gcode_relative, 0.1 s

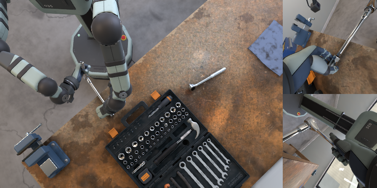R 371 158 91, -28 84 -46, -91 -39 -15, 0, tips 54 81 66, 19 37 49, 4 36 44, -10 35 39. L 541 212 16, -7 15 -99, -48 86 16, 28, tips 13 -19 104, 18 -59 105, 4 -60 105, -10 -60 102. Camera 568 378 984, -11 -1 -99, -6 100 0

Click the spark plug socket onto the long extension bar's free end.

T2 G91 G1 X-0.6 Y0.9 Z0.0 A0.0 B0.0 C0.0 S23.5
T2 M100 (thumb) -0.1 -3.9 0.0
T2 M100 (index) 0.0 2.1 0.0
T2 M100 (middle) 0.0 4.1 0.0
T2 M100 (ring) 0.0 3.1 0.0
